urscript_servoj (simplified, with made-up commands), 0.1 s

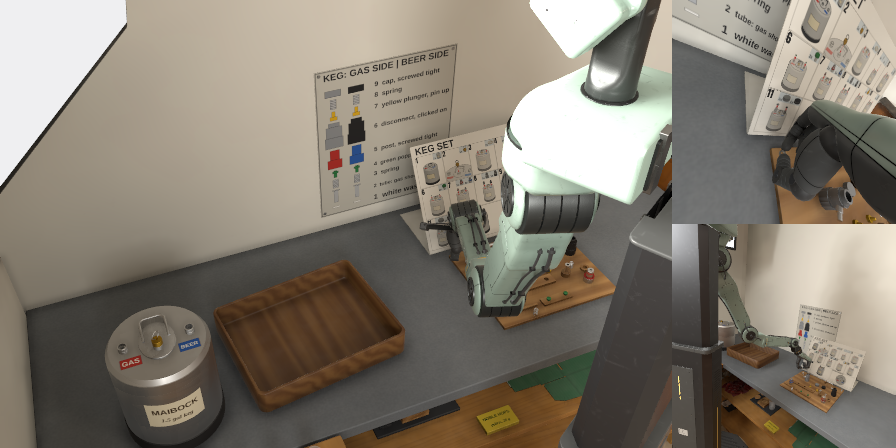R joints 49 20 63 -12 -47 20, 487 -481 794, 0 0 -100, 45 -89 0, 0, tips 22 41 129, 24 68 131, 8 53 82, -13 50 72. Torso joints 761. Base. Camera -234 819 2115, 51 -58 -64, -76 -64 -3
servoj([0.8489, 0.3407, 1.0991, -0.2084, -0.8156, 0.3453])
rq_move(255)
set_thumb([0.022, 0.041, 0.129])
set_index([0.024, 0.068, 0.131])
set_middle([0.008, 0.053, 0.082])
set_ring([-0.013, 0.050, 0.072])
set_torso([0.761])
set_base([0.000, 0.000, 0.0000])

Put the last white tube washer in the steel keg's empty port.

servoj([0.7857, 0.2562, 1.2786, -0.1869, -0.9080, 0.3120])
set_thumb([0.022, 0.044, 0.127])
set_index([0.025, 0.066, 0.130])
set_ring([-0.013, 0.050, 0.073])
set_base([0.000, 0.000, -0.0001])
